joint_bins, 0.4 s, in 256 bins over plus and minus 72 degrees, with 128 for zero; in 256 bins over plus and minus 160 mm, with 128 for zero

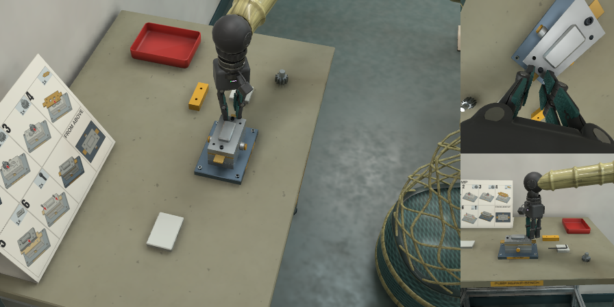R joints 115 18 66 80 116 79 -42, 842 9 96, 1 0 -100, 99 10 1, 21. Torso joints 506. Camera 931 1039 1132, -5 -65 -76, -100 8 0

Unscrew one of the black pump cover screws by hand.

136 125 117 132 138 121 205 31 128
